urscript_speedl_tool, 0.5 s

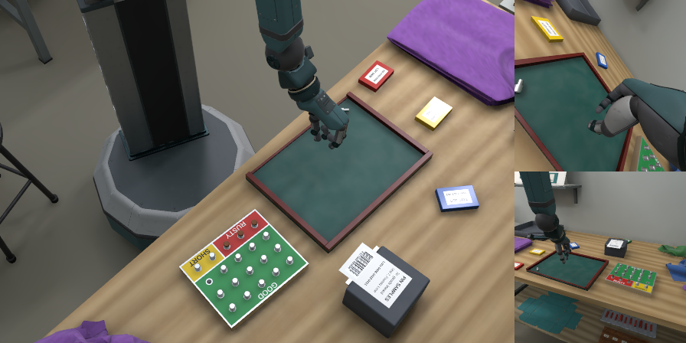R 133 1059 751, -6 100 -5, 83 2 -55, 9, tips 15 30 124, 15 64 126, 7 43 74. Camera 1133, -1 84 54, 100 1 0

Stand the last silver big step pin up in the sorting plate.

speedl(in_tool([0.231, -0.046, 0.028, 0.09, -0.45, -1.13]), a=5)
rq_move(231)
set_thumb([0.000, 0.000, 0.000])
set_index([0.000, 0.000, 0.000])
set_middle([0.000, 0.000, 0.000])
